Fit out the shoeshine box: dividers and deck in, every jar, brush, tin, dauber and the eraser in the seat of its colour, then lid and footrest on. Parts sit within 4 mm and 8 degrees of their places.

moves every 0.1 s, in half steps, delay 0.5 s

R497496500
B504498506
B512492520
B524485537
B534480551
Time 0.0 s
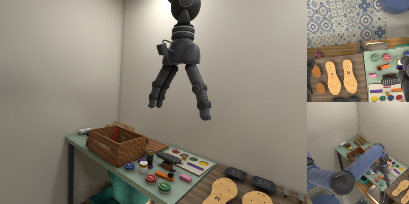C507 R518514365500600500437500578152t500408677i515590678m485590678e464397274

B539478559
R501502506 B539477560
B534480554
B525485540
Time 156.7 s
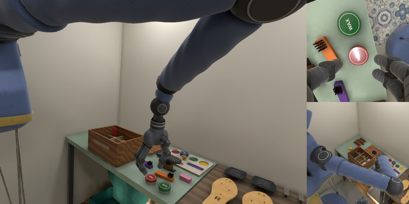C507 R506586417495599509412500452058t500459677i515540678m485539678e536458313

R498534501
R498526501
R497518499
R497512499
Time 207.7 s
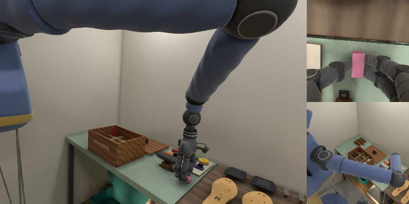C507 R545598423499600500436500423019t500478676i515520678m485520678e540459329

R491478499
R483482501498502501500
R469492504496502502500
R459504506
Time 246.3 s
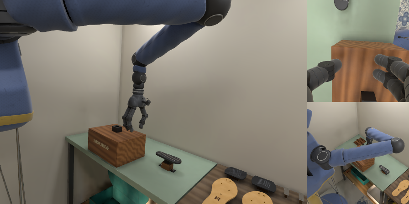C507 R487560466499600500434499425060t500458676i515540678m485540678e540435381

R585536454e502520436
R570530465e501518450
R548520476
R530512483
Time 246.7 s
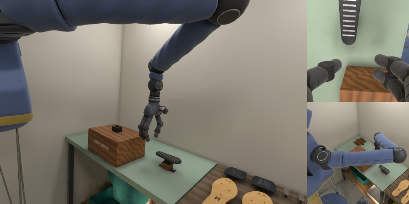C507 R510568456499600500434499425060t500458676i515540678m485540678e543441362

R512502493
hold
hold
hold
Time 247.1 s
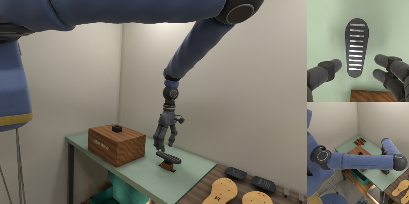C507 R524575448499600500434499424060t500458676i515540678m485540678e543444353

R497504499
R497514499
R497528499
R496536502
R496534500
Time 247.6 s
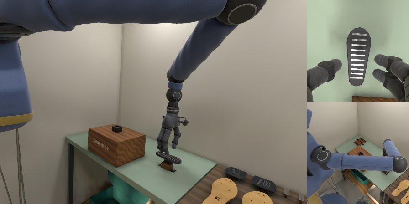C507 R527576447500600500434500424060t500458676i515540678m485540678e543445350

R496524500
R496518500
R497512499
R498506501
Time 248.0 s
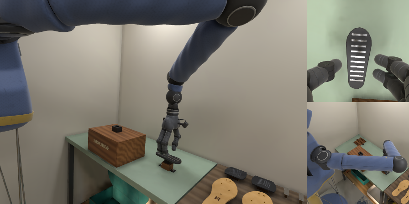C507 R527581447500600500434500425060t500458676i515540678m485540678e543448352

hold
hold
R497496499t500504500i500496500m500495500
Rt500512500i500488500m500487500
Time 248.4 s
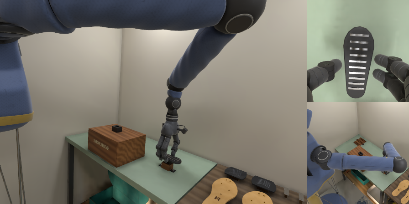C507 R527587447500600500434500425060t500458676i515540678m485540678e543450353

Ri500488500
Rt500503499i500498499m500497499
Rt500510497i500492498m500494498
Rt500519494i500485496m500487496
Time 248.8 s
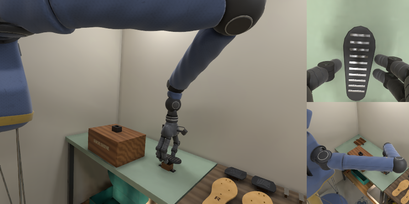C507 R527588447500600500434500425060t500458676i515540678m485540678e543450353

Rt500523492i500482495m500483495
Rt500522493i500482495m500484495
Rt500524493i500479495m500482495
hold
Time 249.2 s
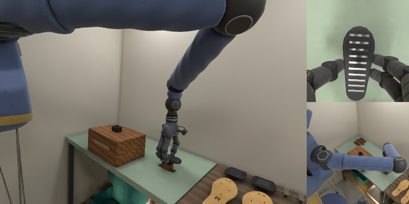C507 R527588447500600500434500425046t500465676i515535678m485532678e543450353

hold
hold
R497484499
R497470499
R496444502
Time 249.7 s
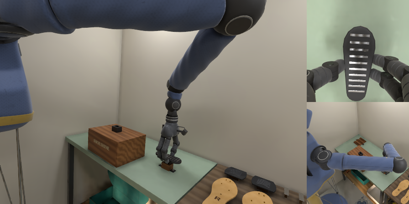C507 R527588447500600500434500425044t500467676i515534678m485532678e543450353

R489420505
R467406514
R443404525
R423412538
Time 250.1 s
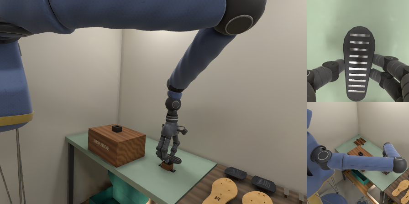C507 R527586447500600500434500425044t500467676i515534678m485532678e543450353

R409422546498502501500e496460560
R399434550e494462576
R395442550e493468578
R393450550498500501500e490470586
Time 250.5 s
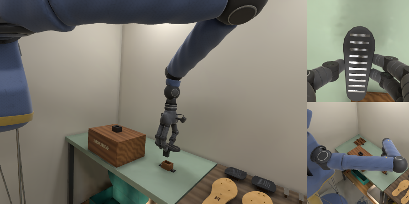C507 R521568450500600501434501424044t500467676i515534678m485532678e543443351

R391456551e486464592
R389460552e475444601
R388464553e469444604
R386470553501502502500e468466602
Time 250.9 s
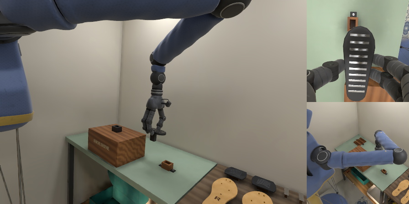C507 R502555460500600500434500425044t500467676i515534678m485532678e542435366

R389476552e466482601
R402486545e466492592
R418494538e472498574
R443502525
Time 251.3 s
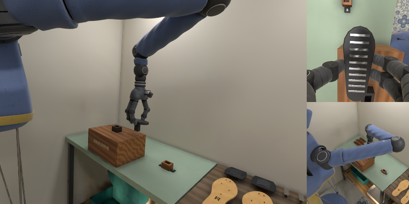C507 R479547470500600499434500425044t500467676i515534678m485532678e536424389

R467506514
R484504504
hold
hold
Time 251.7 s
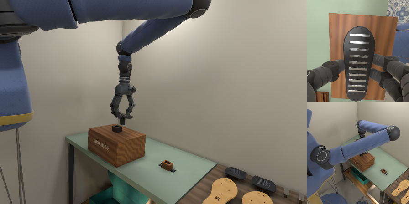C507 R459545480500600499433499426044t500467676i515534678m485532678e529421410

hold
hold
R498500501499500498500
R497506499
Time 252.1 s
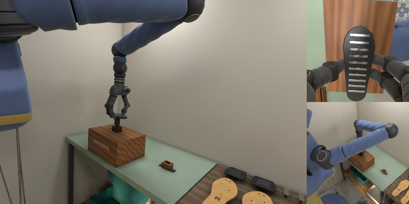C507 R455546482500600499433499426044t500467676i515534678m485532678e528422414

R497508499499500498500
R497506499499500498500
R497504499
R497506499
R497508499
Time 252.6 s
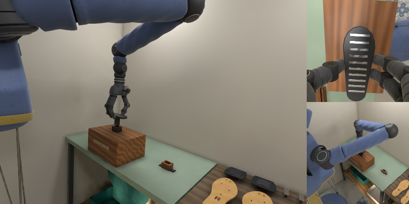C507 R455547482500600499433499426044t500467676i515534678m485532678e527422414

R497508499
R497506499
R496506500
R496506500
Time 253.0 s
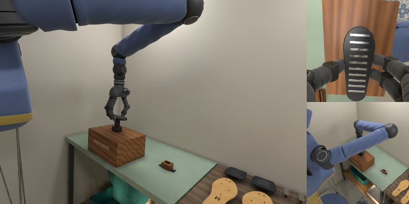C507 R455549482501600499433500426044t500467676i515534678m485532678e527423416

R497506499
R497506499
R497508499
R496508500
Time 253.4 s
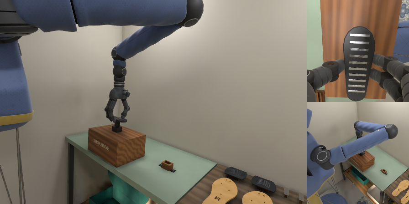C507 R455552482501600499433500426044t500467676i515534678m485532678e527425416

R496506502
R496504502
hold
R497494499
